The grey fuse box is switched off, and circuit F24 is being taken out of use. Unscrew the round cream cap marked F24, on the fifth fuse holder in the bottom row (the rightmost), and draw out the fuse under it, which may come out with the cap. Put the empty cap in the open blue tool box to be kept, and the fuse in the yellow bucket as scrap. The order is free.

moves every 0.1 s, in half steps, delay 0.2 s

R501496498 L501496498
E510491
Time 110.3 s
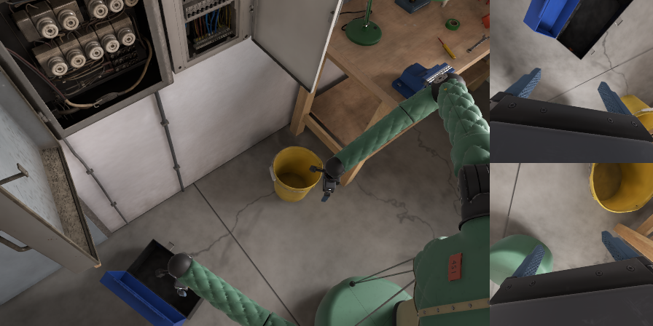C560 R607881432500600500514500599110e697748473 L456871326500600500515500599110e562804258

E535470
E566444
E587426
E589423
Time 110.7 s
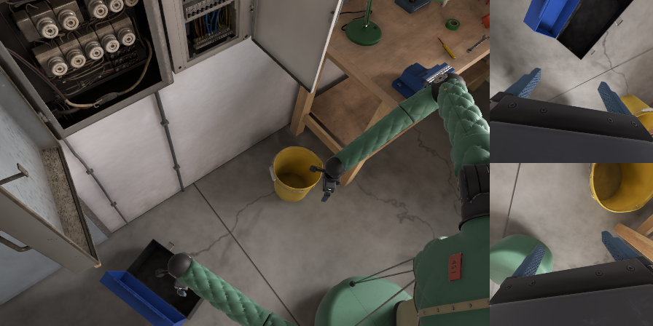C560 R607881432500600500514500599110e697748473 L456871326500600500515500599110e562804258

E569441
hold
hold
hold
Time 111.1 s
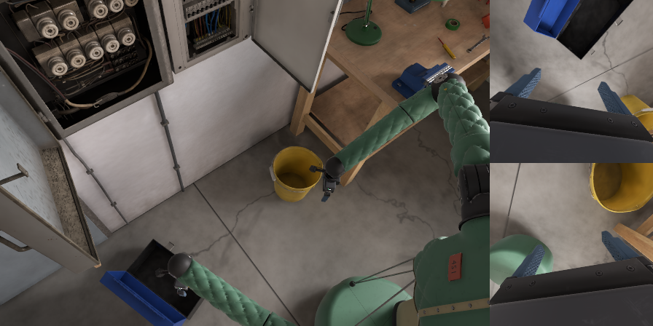C560 R607881432500600500514500599110e697748473 L456871326500600500515500599110e562804258

hold
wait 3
E499491
E496468
E493437
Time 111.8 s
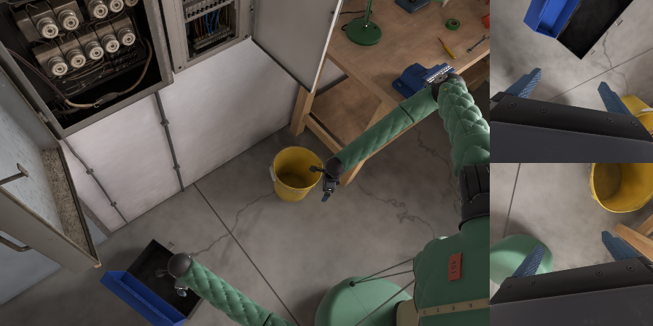C560 R607881432500600500514500599110e697748473 L456871326500600500515500599110e562804258

E490413
E490406
E492421
hold
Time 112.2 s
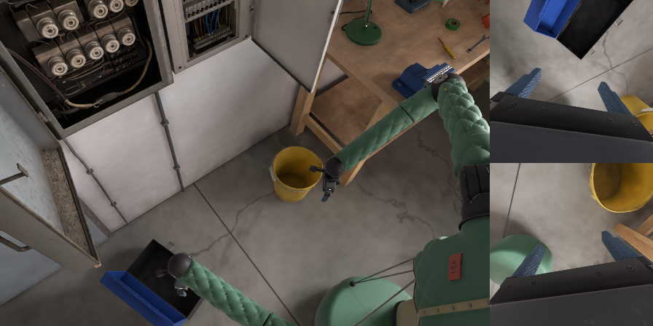C560 R607881432500600500514500599110e697748473 L456871326500600500515500599110e562804258

hold
hold
hold
hold
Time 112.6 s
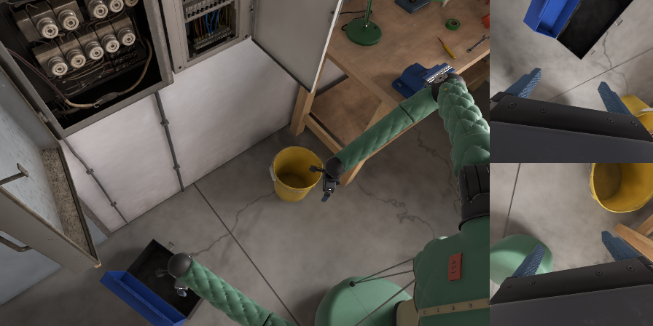C560 R607881432500600500514500599110e697748473 L456871326500600500515500599110e562804258

hold
hold
R481482485500504509500 L508486477504498507500
R456466469502508520497 L514476454507496512500
R439450456504512528500 L516464434510494518500
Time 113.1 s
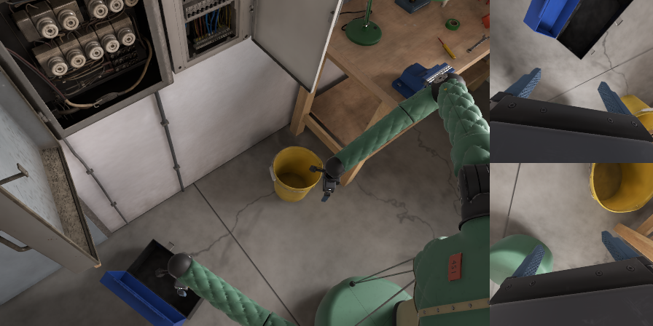C560 R605880431498600500516501599110e698748473 L456870325498600501514500599110e564806256

R427440449504514532494 L518450429511490519500
R419436448503516535500 L520436432510484518500
R420436453503516535500 L520424448506482515500
R418432454501514536500 L525420450499486510500
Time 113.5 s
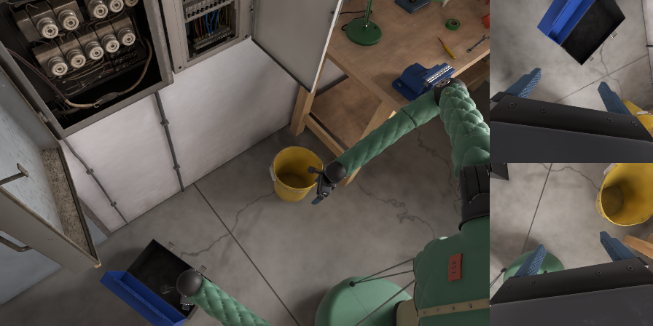C560 R591870422479598503524502597104e700752470 L459862312486599507508494599110e573815244

R420432457500514537495 L533424448494494506500
R420428462500514537500 L538432440493504504500
R417424461500516537497 L541438430493510504500
R416420464500516537500 L542446427496514505500
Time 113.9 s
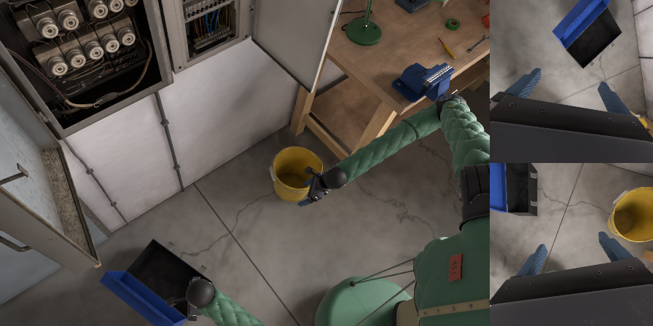C560 R571853412451587508534510593099e706769460 L466844299478597504502496600110e582821231

R417420470500514537497 L540452428497514506500
R419418476499514535500 L532464442496512505500
R420418478497514536497e475578441 L523474458496510502500
R420418482496512534500 L514486479
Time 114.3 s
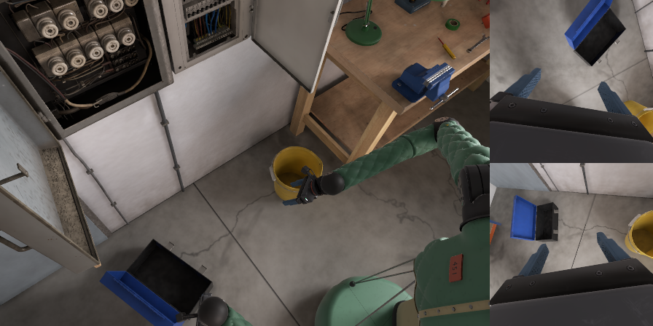C560 R552836406431571515541521589093e706789446 L474833284474597504512500599110e587824217

R420414487494512535497 L505494493
R423410492493514533500
R426410495495514532497e446564443
R426406497493512533500
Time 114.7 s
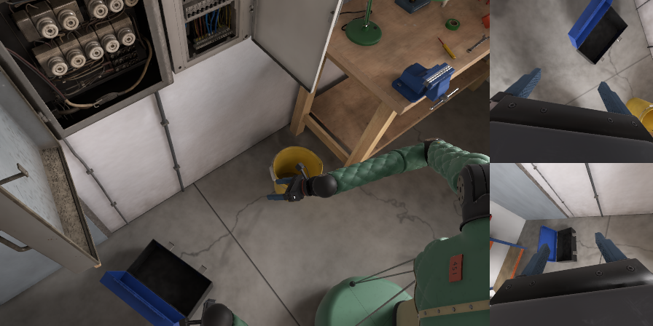C560 R534818403417553520543536583087e698804433 L476832282474597504515500599110e588824214

R426406502492512532497 L502498499501500502500
R430408509491512530500
R429406511491512530496e419544451
R431406515490512528500e413536457 L501496497
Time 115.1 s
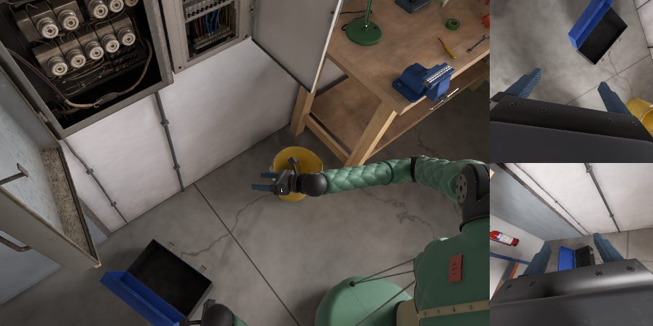C560 R520801404410536525541548578081e688813424 L476832282474596504515500599110e588824214

R433406519489512526497e408532457
R435406522488512525500e405526456
R438406525487512523496e404520457
R439404526487512523500e397514458
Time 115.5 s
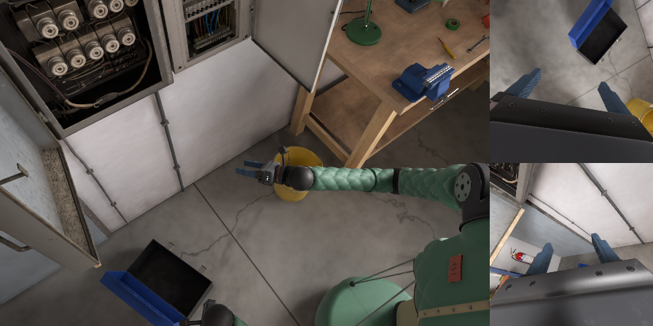C560 R502778409407518532536563569074e665823412 L476832282474596504515500599110e588824214

R440406528489512522497e396508459
R439406531488512520500e392502461 L502496499
R442406532485512519496e388496461
R445408532485514519500e389490460
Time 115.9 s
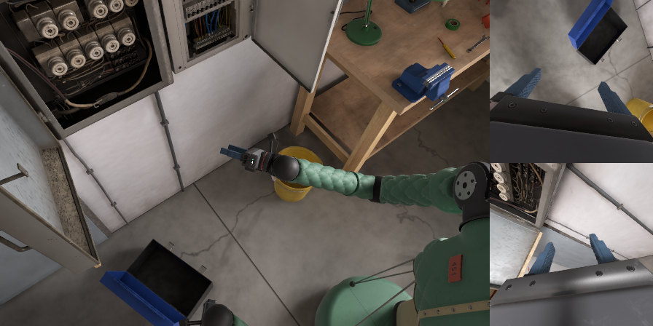C560 R490761415408507538531574560067e649825406 L476832282474596504515500599110e588824214

R443406533487514518497e384482458
R445408532486514517500e387476459
R447408531485514515496e384470458
R447408531485514515500e386462458
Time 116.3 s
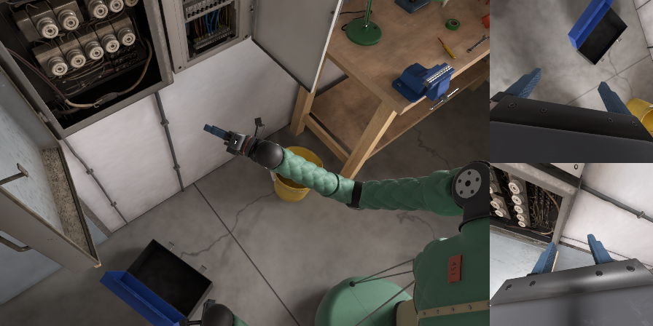C560 R475739424412499548525585547060e619821396 L476832282474596504515500599110e588824214

R447408529485514515500e385454456
R447408529484516513500e387448455
R446406527484518513500e384438454
R444406523486518512500
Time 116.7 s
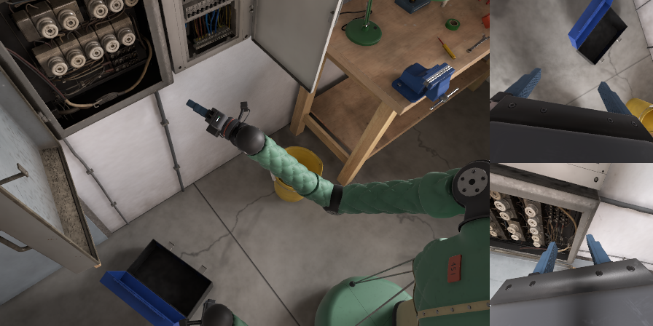C560 R463719431419496558520592534056e594812388 L476832282474596504515500599110e588824214

R445408521486516512500
R446406518485518510500e395416454
R447408515485520510500e403410460
R444404510485520510500e405400459
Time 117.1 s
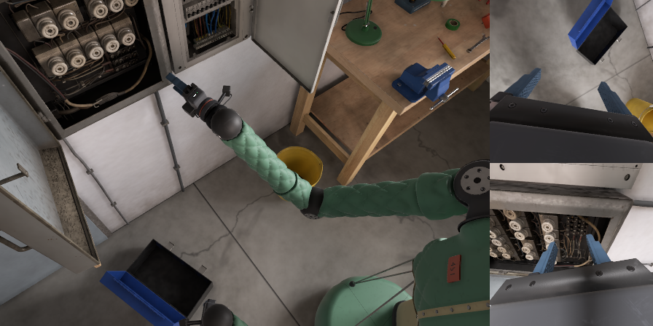C560 R451702436426496567515596523056e576800380 L476832282474596504515500599110e588824214

R446410505485518510500e415400462
R457424501489516508500e432412471
R470446500491512505500e455434481
R487472500
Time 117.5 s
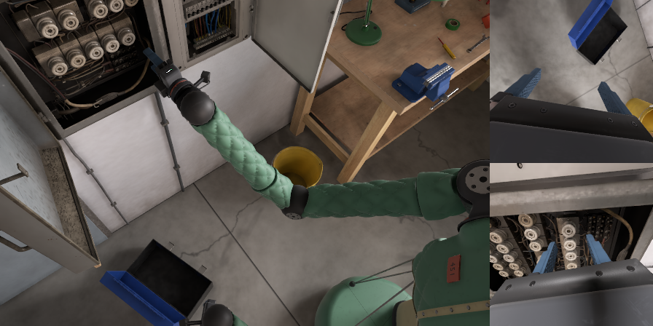C560 R438681439438499578510599509056e553775371 L476832282474596504515500599110e589824214

R500488500
L503498501
hold
hold
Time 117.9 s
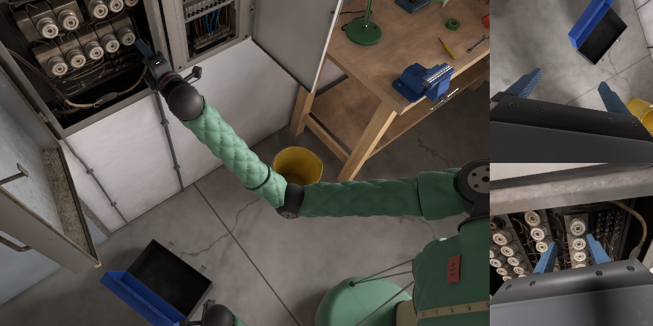C560 R436678439439500580509599507056e550771369 L476832282474596504515500599110e589824214

hold
L502496499
R505494502 L502494499
hold
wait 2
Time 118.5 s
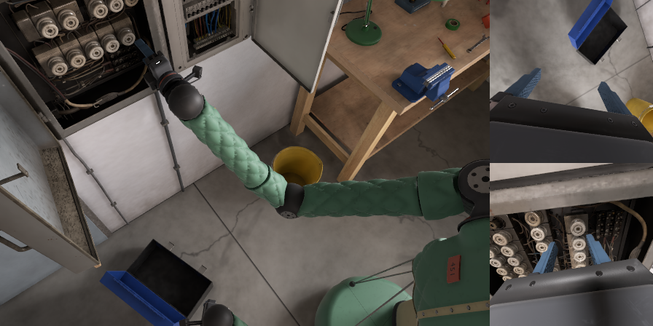C560 R436678439439500580509599507056e550771370 L476832282474596504515500599110e589824214

E492501
E471506
E440514
E407522
E380528
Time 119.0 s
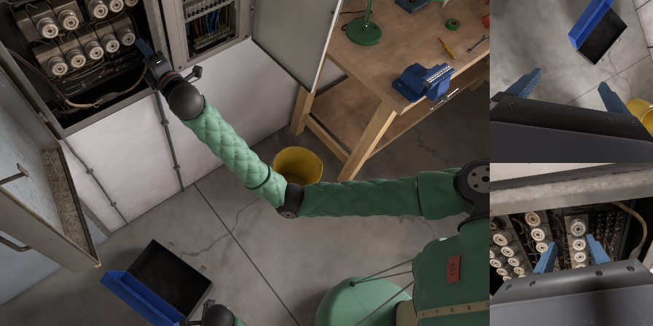C560 R436678439439500580509599507056e550771370 L476832282474596504515500599110e589824214

E365532
E362533
E373530
E397525
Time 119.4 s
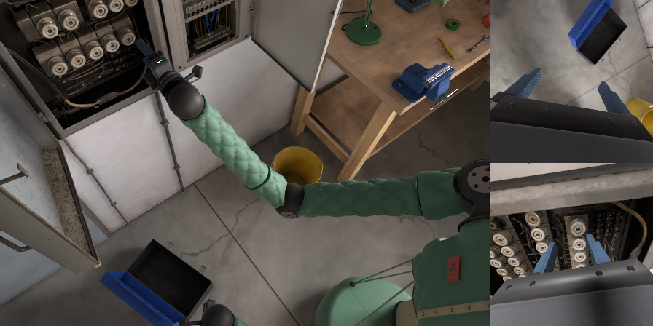C560 R436678439439500580509599507056e550771370 L476832282474596504515500599110e589824214

E432516
hold
hold
L502496500
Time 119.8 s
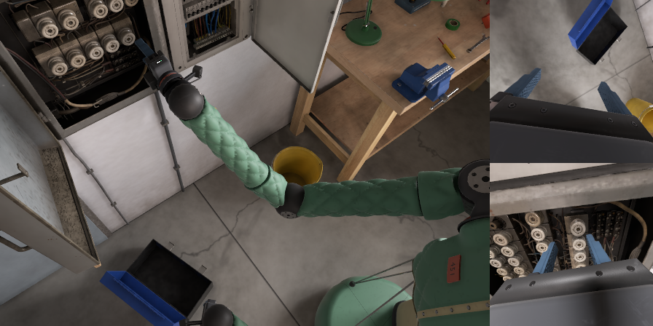C560 R436678439439500580509599507056e550771370 L476832282474596504515500599110e589824214

hold
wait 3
E509498
E532492
E565484
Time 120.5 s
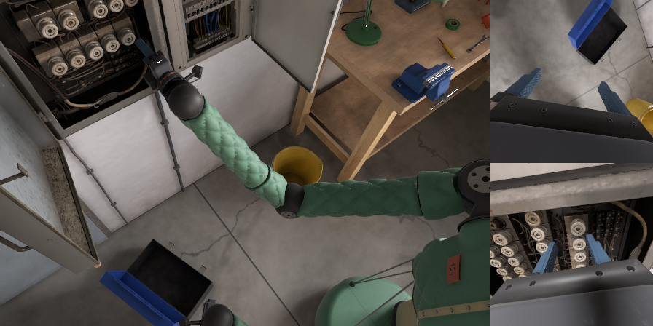C560 R436678439439500580509599507056e550771370 L476832282474596504515500599110e589824214

E598476
E623469
E635466
E632467
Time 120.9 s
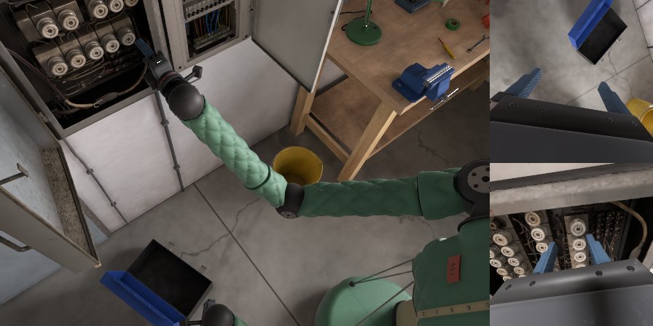C560 R436678439439500580509599507056e550771370 L476832282474596504515500599110e589824214

E615471
E587478
E552487
hold
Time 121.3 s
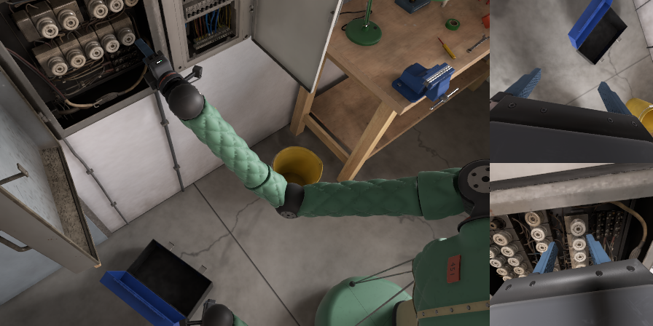C560 R436678439439500580509599507056e550771370 L476832282474596504515500599110e589824214

hold
hold
hold
hold
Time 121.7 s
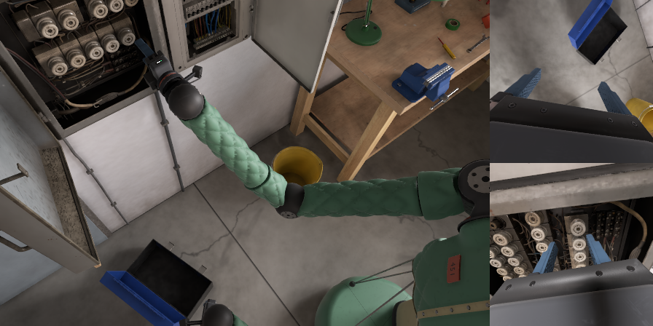C560 R436678439439500580509599507056e550771370 L476832282474596504515500599110e589824214

hold
R499498503494502509500
R495500510487502517500
R490502514484500524500 L502498499
R488502515480500529500
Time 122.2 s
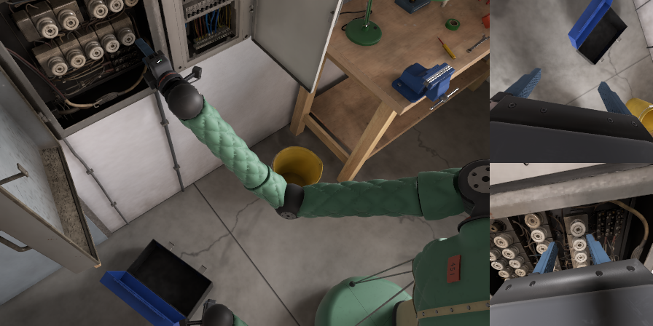C560 R435678440440500580503600502056e549770368 L476832282474596504515500599110e589824214

R489502516478500530500
R487502517477500528500
R488502519477500528500
R487504517478502530500
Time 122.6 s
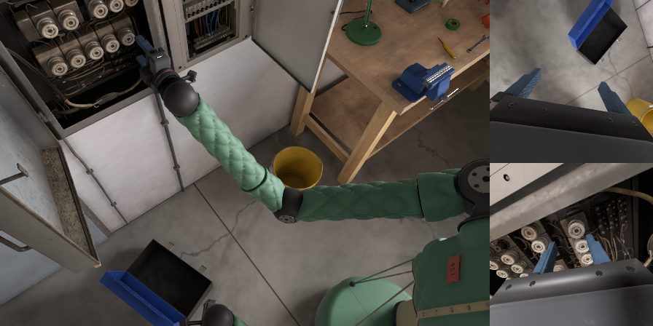C560 R432680444440500580482597486056e547768364 L476832282474596504515500599110e589824214

R487504517478502530500e491484494
R488502519478500530500
R486502523478500530500
R482502525479500527500
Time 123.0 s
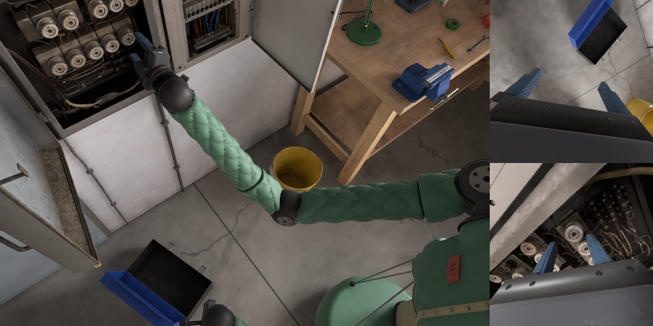C560 R429681448441500581463589473056e546765361 L476832282474596504515500599110e589824214

R481500526485500518500
R483496529491500512500
R485496526495500508500
R490498518498500504500
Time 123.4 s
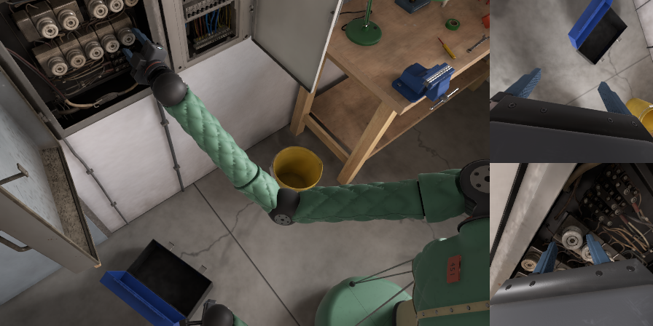C560 R424682455441500581447576462056e543759361 L476832282474596504515500599110e589824214

hold
R503494501498500501500
R503494498
hold
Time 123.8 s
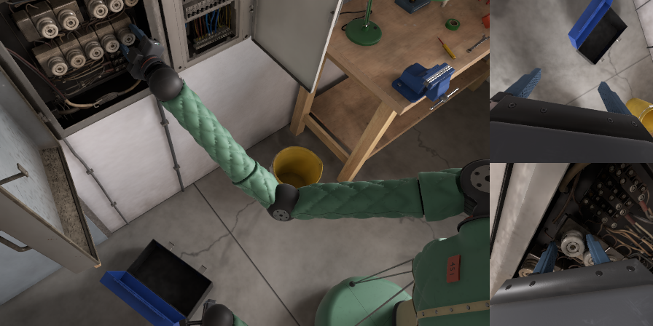C560 R422682457441500581446574461056e542758362 L476832282474596504515500599110e589824214

hold
hold
hold
R503496498
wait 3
R502498499500500500492
R499500498500500500476
hold
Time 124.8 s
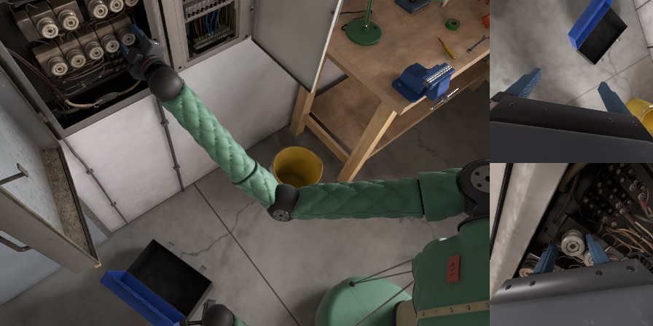C560 R422682457441500581446574460056e542758362 L476832282474596504515500599110e589824214

hold
hold
R503496501506500494500
R504494500526500465490
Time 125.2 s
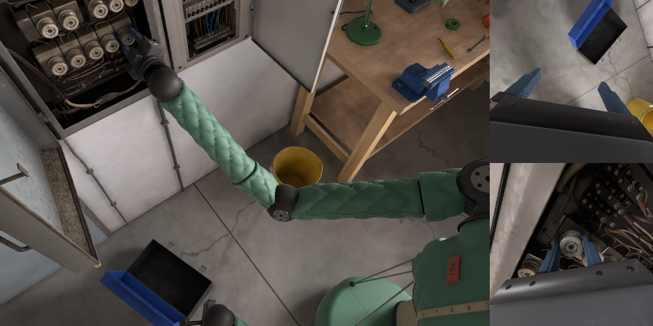C560 R422683457441500581446574460040e542758362 L476832282474596504515500599110e589824214

R504494500551500434500
R504494500561500420500e516512575
R504496500562500417500
R504496500563500416500 L502496499
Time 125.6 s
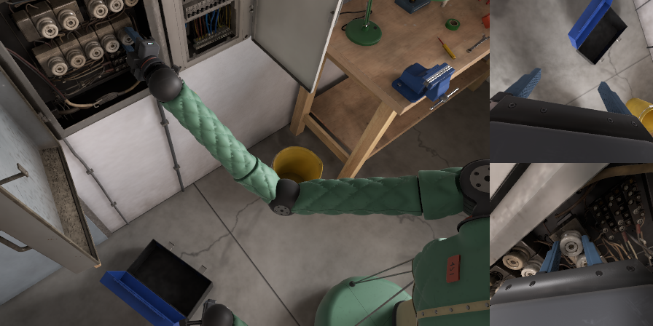C560 R422682457441500581482597487040e545760372 L476832282474596504515500599110e589824214

R503496498565500415500
R502496499562502417500e520492575
R503496498559502421500
R502498499536502452500
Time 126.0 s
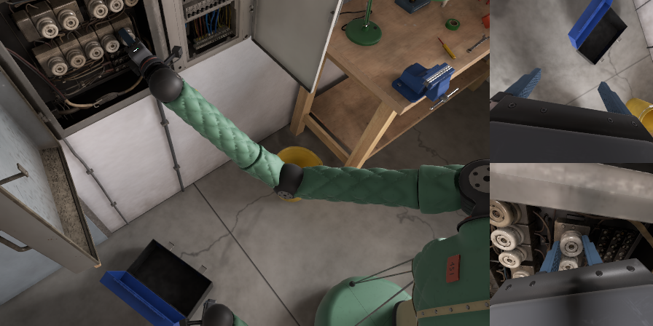C560 R422682457441500580536589527040e548762383 L476832282474596504515500599110e589824214

R502498499515502482500
hold
L501498497
R502498499498500501510
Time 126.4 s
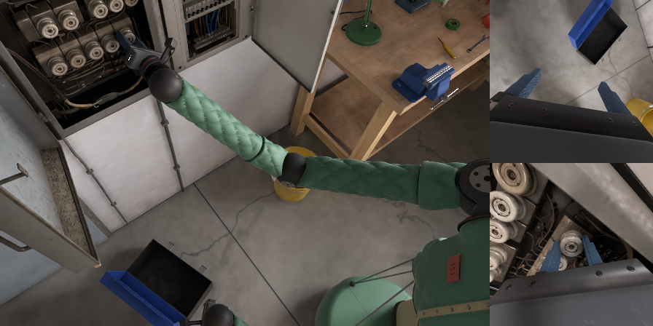C560 R422682457441499580560566545040e551761393 L476832282474596504515500599110e589824214

R503498498497500502508
R503498498492502510500
R503494498470502539500 L502496499
R503492498448500572500
R503492493438500585500e476494430
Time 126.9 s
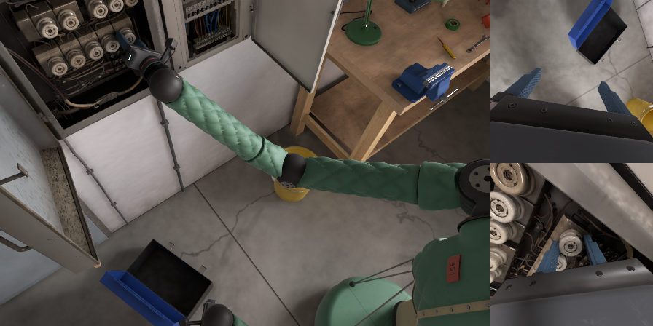C560 R422683457441500581558569543048e551761392 L476832282474596504515500599110e589824214

R504494495434500588500
R503494498436500587500
R503496498436500587500
R503496498435500589500
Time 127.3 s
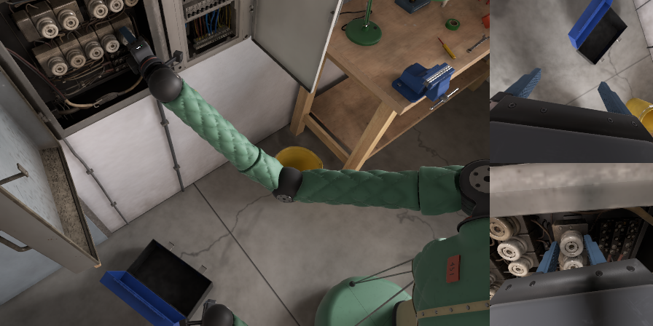C560 R422682457441500581505600503048e546761378 L476832282474596504515500599110e589824214

R503496498438500583484e483476442
R503496498464500548500
R504494500495502508500
R504496502527502464500
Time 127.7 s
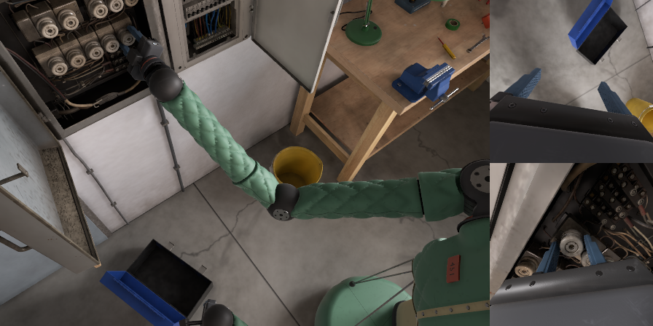C560 R422682457440500580445573459048e542758362 L476832282474596504515500599110e589824214

R506496501553502430500
R506496501565502415500e517512577
R506496501568502409500 L503498501
R506494501568502411500
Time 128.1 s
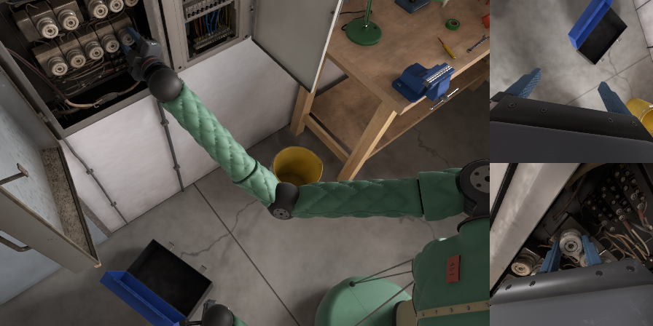C560 R422682456441500580461587471040e543759366 L476832282474596504515500599110e589824214

R504494500568502411500 L502496499
R504494500566502412500e518492583
R504494500563502416510
R504494502540502450508
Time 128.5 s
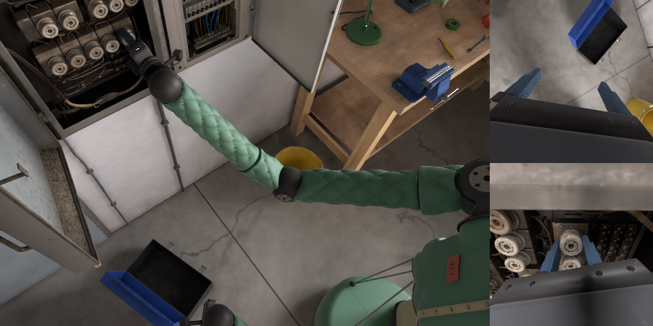C560 R422682456441500580527594520040e548762382 L476832282474596504515500599110e589824214

R503494501508502490500
R502496496473500536500
R502496496447500570500
R501498494438500585500
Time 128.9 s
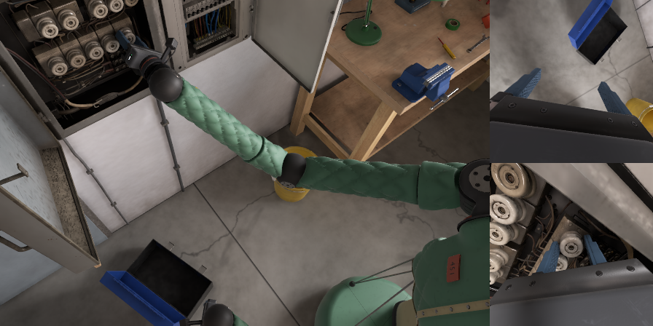C560 R422682457441500581555573540048e550761389 L476832282474596504515500599110e589824214

R502496496434500588500e478490429
R503494498434500588500
R504494500434502588500
R503496498435500589500
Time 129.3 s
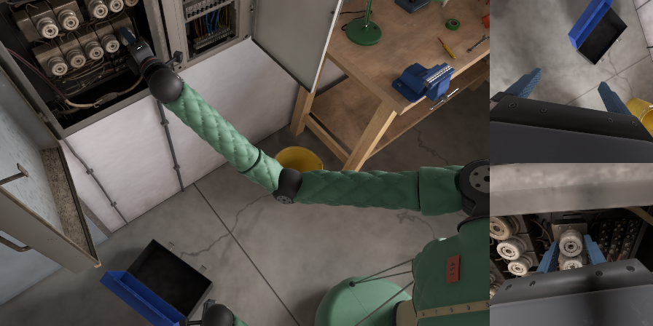C560 R422682456440500580505600503048e546761377 L476832282474596504515500599110e589824214

R502496496440500582484e483478442 L502498499
R503496498464500548500
R504496500494502509500
R506498501528502462500
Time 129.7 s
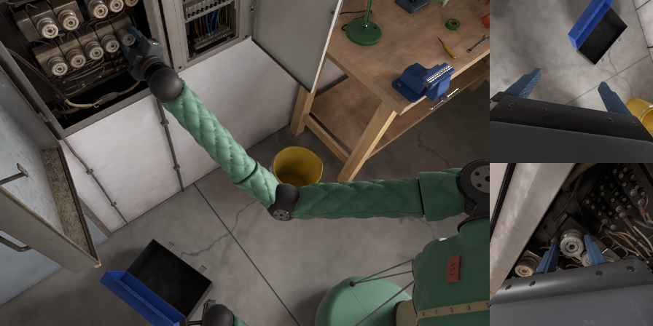C560 R422682457440500580445573460048e542758362 L476832282474596504515500599110e589824214

R506496501555502429500
R506496501566502412500e518514578
R506496501566502412500
R506494501568502411500
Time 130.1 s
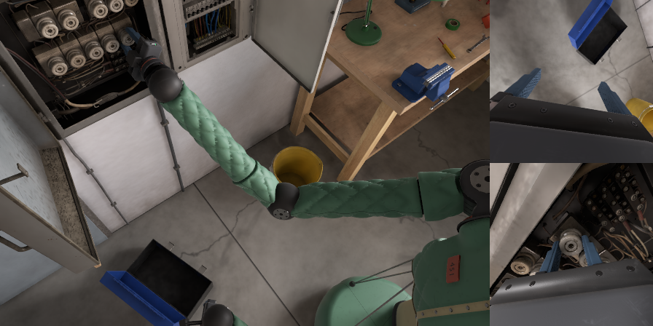C560 R422682456441500580462589473040e543759366 L476832282474596504515500599110e589824214

R506494501566502412500
R504494500569502410500e520492586
R506494501565502415510
R506494501540502447508
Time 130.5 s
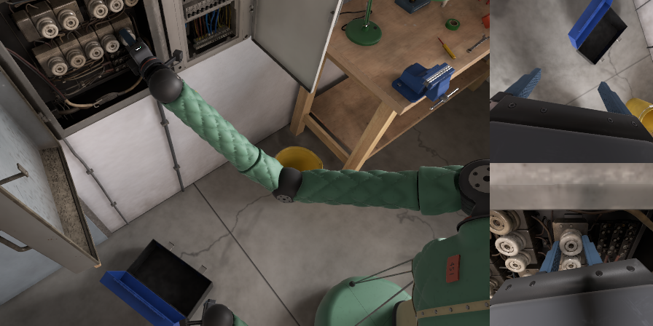C560 R422682456440500580526595519040e548762382 L476832282474596504515500599110e589824214

R506492501506502491500
R502494499474500537500
R501498497448500572500 L501498497
R500498496436500587500
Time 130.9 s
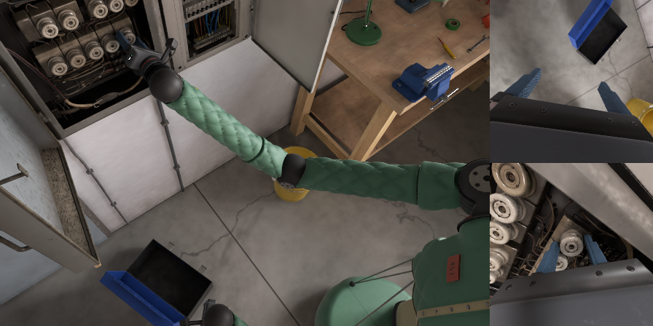C560 R422682457441500581555573541048e550761389 L476832282474596504515500599110e589824214

R501496494434500588500e475488429 L501498497
R504496495436500587500
R506494499434502588500 L503496501
R503494498436500587500
